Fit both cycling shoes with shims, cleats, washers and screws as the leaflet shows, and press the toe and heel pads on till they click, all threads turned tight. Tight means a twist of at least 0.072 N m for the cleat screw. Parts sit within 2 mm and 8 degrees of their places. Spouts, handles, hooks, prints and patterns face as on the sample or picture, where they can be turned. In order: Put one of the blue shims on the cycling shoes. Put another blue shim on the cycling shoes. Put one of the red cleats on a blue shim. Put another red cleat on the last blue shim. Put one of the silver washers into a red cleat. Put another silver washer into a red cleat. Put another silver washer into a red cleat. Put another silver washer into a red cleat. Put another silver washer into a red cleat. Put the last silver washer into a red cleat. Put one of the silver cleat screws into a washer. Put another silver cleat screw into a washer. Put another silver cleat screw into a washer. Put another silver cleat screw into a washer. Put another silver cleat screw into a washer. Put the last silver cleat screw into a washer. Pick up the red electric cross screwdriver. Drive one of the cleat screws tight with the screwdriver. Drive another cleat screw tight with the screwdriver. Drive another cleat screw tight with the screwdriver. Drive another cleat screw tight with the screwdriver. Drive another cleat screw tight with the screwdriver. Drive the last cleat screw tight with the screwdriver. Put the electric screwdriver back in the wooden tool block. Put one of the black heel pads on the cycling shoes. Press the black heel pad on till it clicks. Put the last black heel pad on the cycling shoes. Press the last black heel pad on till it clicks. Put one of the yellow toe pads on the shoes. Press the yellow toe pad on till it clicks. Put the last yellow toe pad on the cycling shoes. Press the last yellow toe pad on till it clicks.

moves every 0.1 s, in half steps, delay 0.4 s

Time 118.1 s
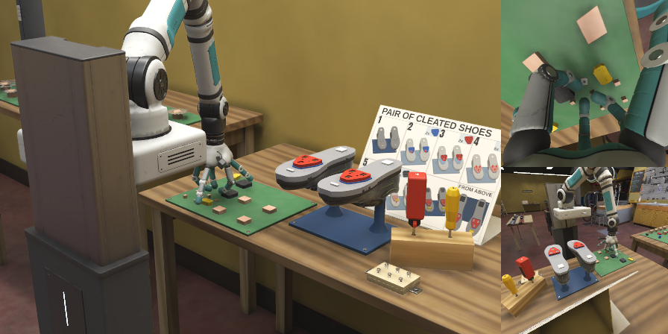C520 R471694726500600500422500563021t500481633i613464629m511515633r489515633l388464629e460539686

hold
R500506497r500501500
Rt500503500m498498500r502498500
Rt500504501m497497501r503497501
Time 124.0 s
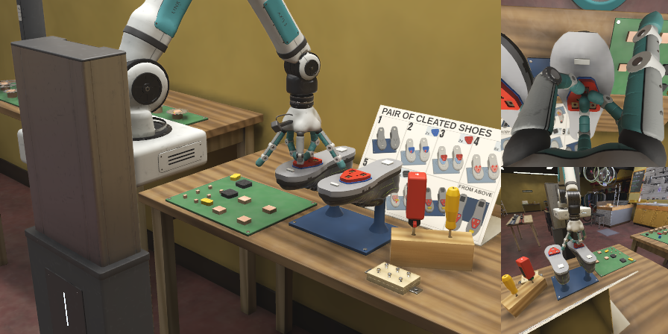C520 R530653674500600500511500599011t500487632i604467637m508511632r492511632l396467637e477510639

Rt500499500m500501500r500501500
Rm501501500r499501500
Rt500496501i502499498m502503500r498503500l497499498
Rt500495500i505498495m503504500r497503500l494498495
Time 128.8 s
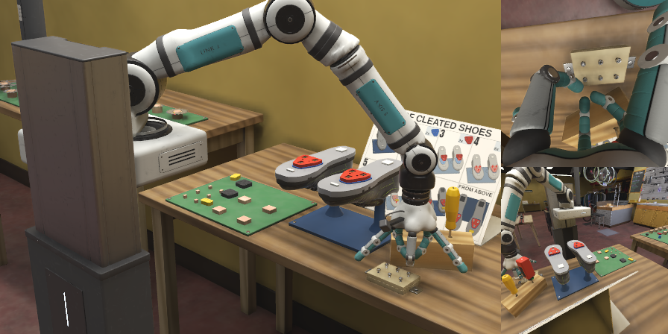C520 R588688606500600500525500597017t500483633i613464629m510514633r491513632l387464629e519551609

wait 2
R497508503499500499500
R497518503
R496530501
R499532499
R497528500
R497518500
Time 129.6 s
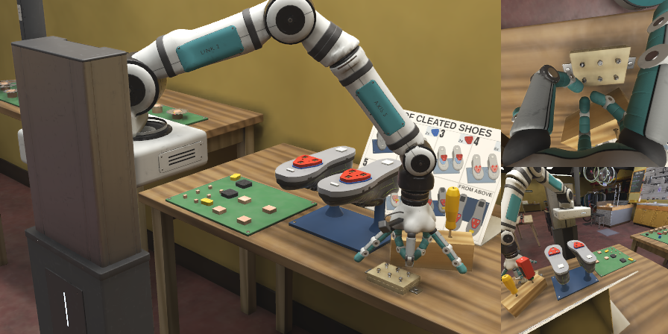C520 R588691606500600500525500597017t500483633i613464629m510514633r491513632l387464629e520552610

R497508500
hold
hold
Rt500503500m498497500r502497500
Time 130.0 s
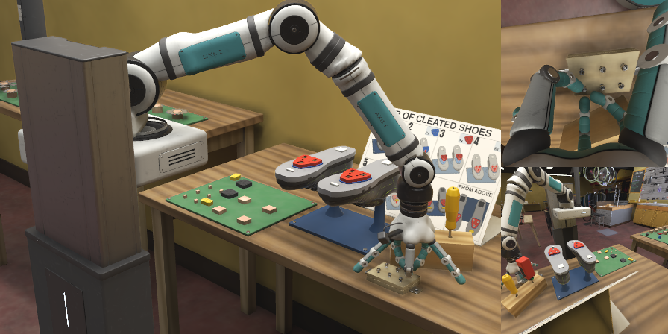C520 R588697606500600500525500597017t500483633i613464629m510514633r491513632l387464629e522557610

Rt500505500m497496500r502496500
Rt500505500m497496500r502496500
Rt500505500m497495500r503496500
Rt500505500m497495500r503496500
Rt500505500m497495499r503496500
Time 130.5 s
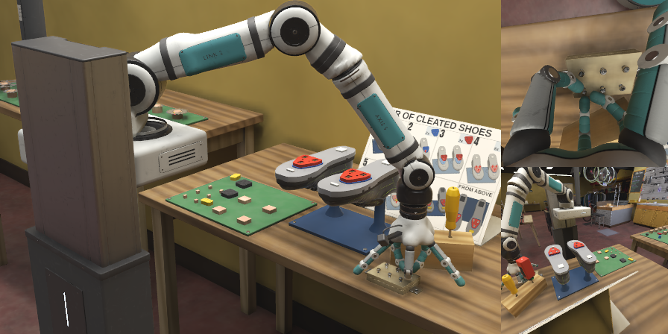C520 R588697606500600500525500597013t500486633i613464629m509512633r492511633l387464629e522557610

Rt500501499m498499498r501499499
Rt500501498i497501503m498499497r502499498l503501503
Ri495501504l505501504
Ri495501504l505501504
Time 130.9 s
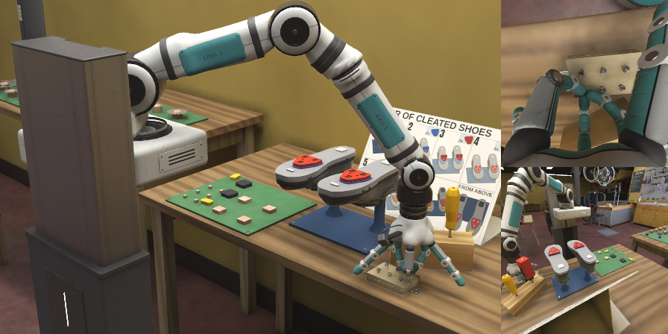C520 R588697606500600500525500597004t500491634i613464629m507508634r493508634l387464629e522557610

Ri496501503r501500499l504501503
Ri496502503l504501503
hold
R497496500
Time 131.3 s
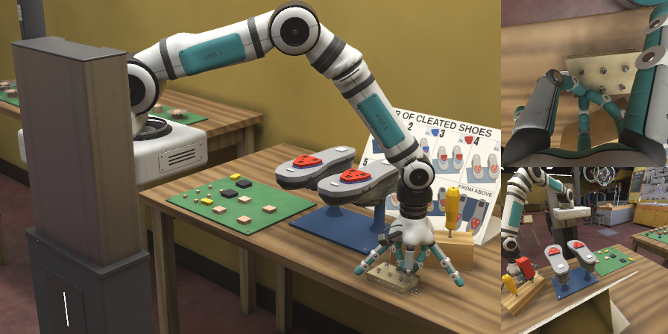C520 R588697606500600500525500597004t500490632i609464632m507508633r493508633l391465632e522557610

R497492500
R500484500i499500501l501501501
R500476500
R494458503
R484430510
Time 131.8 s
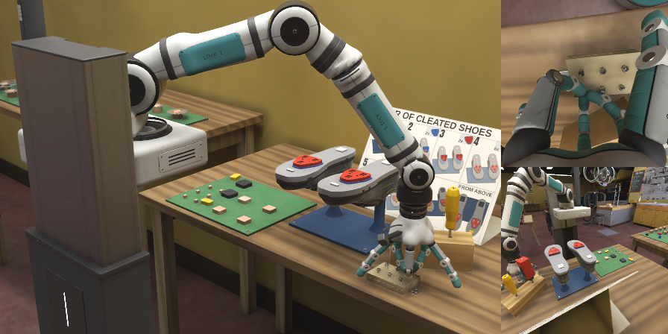C520 R588697606500600500525500597004t500491632i605466636m507508633r493508632l395466636e522556610

R475408517500498500500
R462400524500496500500
R453400530500496500500
R448402533501496501500
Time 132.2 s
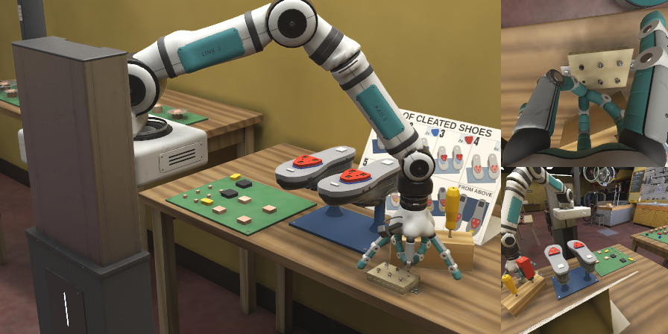C520 R588690607500600500525500597004t500491632i604466636m507508633r493508632l396466636e520553610

R444408540501496501500
R442414547500494503500
R442422558499494501500
R441434571500496500500
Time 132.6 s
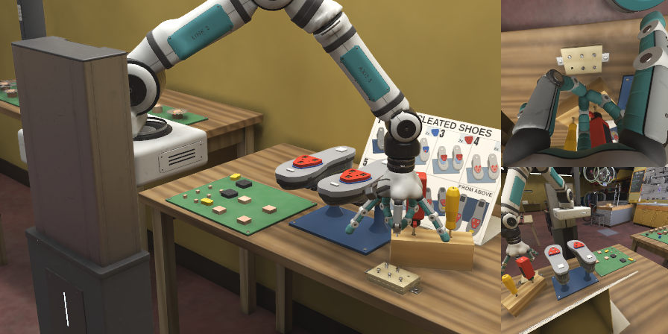C520 R580669612501600500523500597004t500491632i604466636m507508633r493508632l396466636e511535613

R439448581501496501500
R441462588501496501500
R444474594501494501500
R448484598
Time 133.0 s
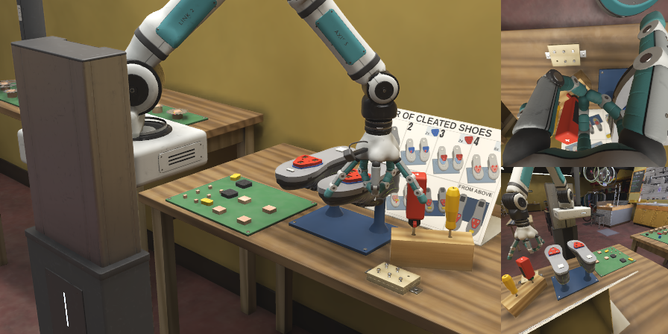C520 R568652623501600500519500598004t500491632i604466636m507508633r493508632l396466636e497519617

R449490599501496501500
R449496599500494500500
R451500601
R452504599501496501500
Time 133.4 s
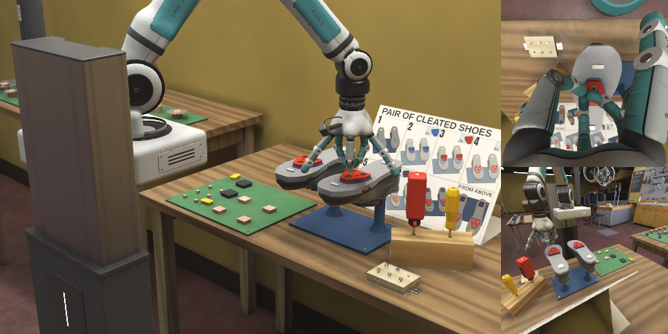C520 R556645643500600500515500599004t500491632i604466636m507508633r493508632l396466636e485511624

R458506585
R468508564
R479508541
R489508520
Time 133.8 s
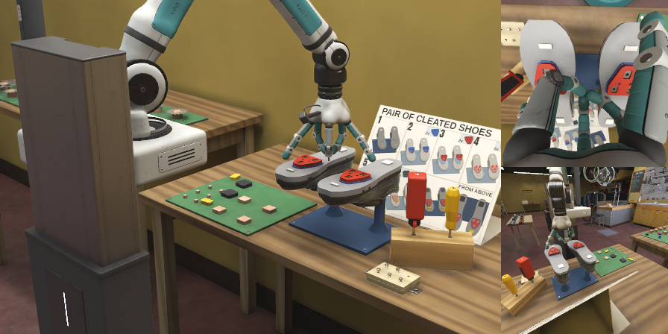C520 R544645667500600499512501599004t500491632i604466636m507508633r493508632l396466636e480510635

R497506506
hold
R500498497
hold
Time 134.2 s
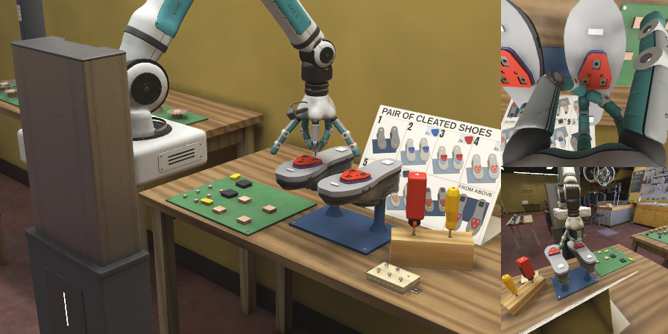C520 R539646678500600500512500599004t500491632i604466636m507508633r493508632l396467636e479511639

hold
hold
hold
R501500496
hold
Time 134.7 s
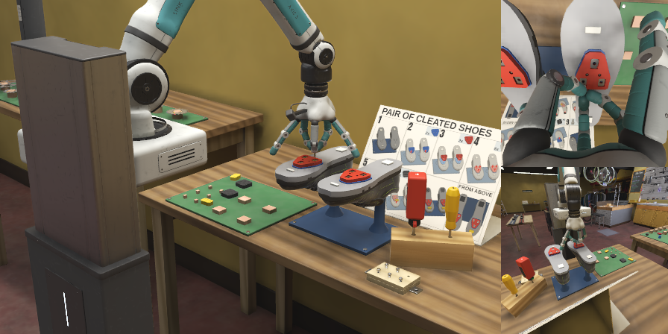C520 R539647678500600500512500599004t500491632i604466636m507508633r493508632l396466636e479511640

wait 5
R499506499
R499512499
R500514497
R500512497
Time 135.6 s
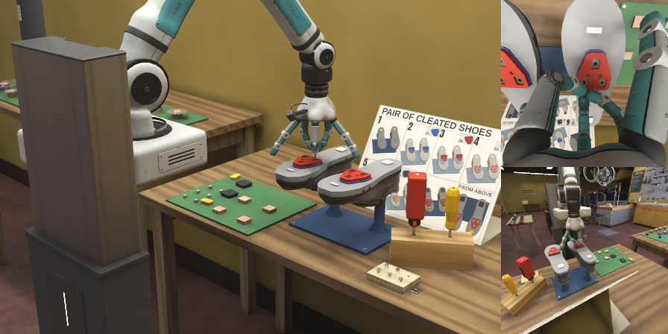C520 R539647678500600500512500599004t500491632i604466636m507508633r493508632l396466636e479512640

R500512497
R499510499
hold
hold
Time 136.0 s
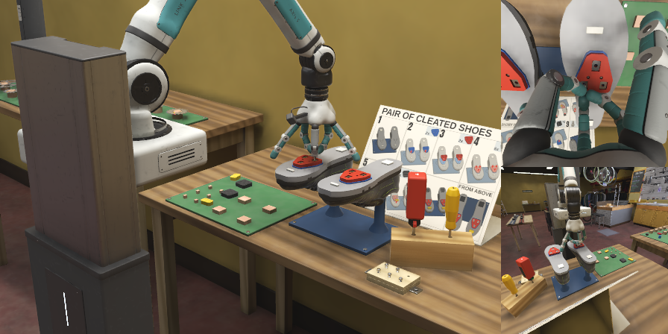C520 R540650678500600500512500599004t500491632i604466636m507508633r493508632l396467636e480513640

hold
R499498496
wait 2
R500498497
Rm499500500r501500500
